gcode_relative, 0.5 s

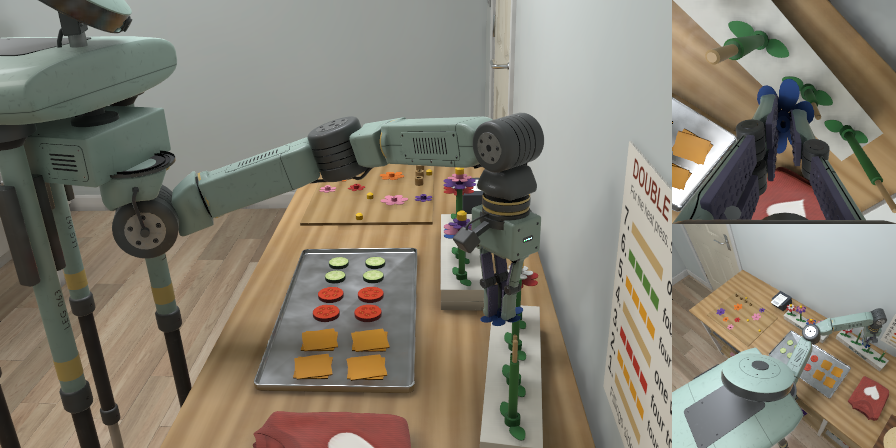R 846 9 960, 0 0 -100, 82 -58 0, 10. Base. Camera 1001 -860 1479, -39 83 -40, 91 40 -7

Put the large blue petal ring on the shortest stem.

G91 G1 X19.0 Y-19.1 Z-9.0 A0.0 B0.0 C0.0 S9.0
